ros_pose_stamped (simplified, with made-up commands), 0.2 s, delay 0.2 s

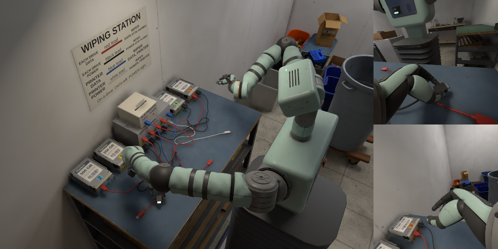R 481 -309 232, 86 -3 -51, -4 -100 0, 7, tips 13 25 104, 13 54 105, 5 36 62. L 427 281 39, -35 49 -80, 81 58 0, 7, tips 14 -26 104, 13 -54 105, 6 -36 54. Base. Camera -26 766 1132, 38 -59 -71, -84 -54 0
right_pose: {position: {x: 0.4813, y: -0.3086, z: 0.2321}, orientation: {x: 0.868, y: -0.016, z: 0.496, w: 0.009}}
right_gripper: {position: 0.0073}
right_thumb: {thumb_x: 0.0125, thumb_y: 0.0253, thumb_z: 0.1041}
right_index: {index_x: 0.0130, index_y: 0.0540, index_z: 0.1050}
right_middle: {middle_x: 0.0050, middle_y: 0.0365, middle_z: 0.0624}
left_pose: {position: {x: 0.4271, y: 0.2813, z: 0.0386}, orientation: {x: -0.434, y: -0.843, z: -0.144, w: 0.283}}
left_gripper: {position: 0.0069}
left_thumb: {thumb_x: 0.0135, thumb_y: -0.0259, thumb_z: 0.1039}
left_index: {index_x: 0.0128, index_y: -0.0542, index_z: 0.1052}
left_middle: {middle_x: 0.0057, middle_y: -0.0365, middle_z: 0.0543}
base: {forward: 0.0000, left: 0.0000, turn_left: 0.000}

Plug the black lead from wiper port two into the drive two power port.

right_pose: {position: {x: 0.4810, y: -0.3096, z: 0.2318}, orientation: {x: 0.868, y: -0.016, z: 0.496, w: 0.009}}
right_gripper: {position: 0.0075}
right_thumb: {thumb_x: 0.0124, thumb_y: 0.0255, thumb_z: 0.1040}
right_index: {index_x: 0.0129, index_y: 0.0540, index_z: 0.1050}
right_middle: {middle_x: 0.0049, middle_y: 0.0365, middle_z: 0.0625}
left_pose: {position: {x: 0.4630, y: 0.2902, z: 0.0698}, orientation: {x: -0.613, y: -0.722, z: -0.205, w: 0.246}}
left_gripper: {position: 0.0000}
left_thumb: {thumb_x: 0.0148, thumb_y: -0.0442, thumb_z: 0.0971}
left_index: {index_x: 0.0161, index_y: -0.0345, index_z: 0.0975}
left_middle: {middle_x: 0.0057, middle_y: -0.0375, middle_z: 0.0528}
base: {forward: 0.0000, left: -0.0001, turn_left: 0.000}
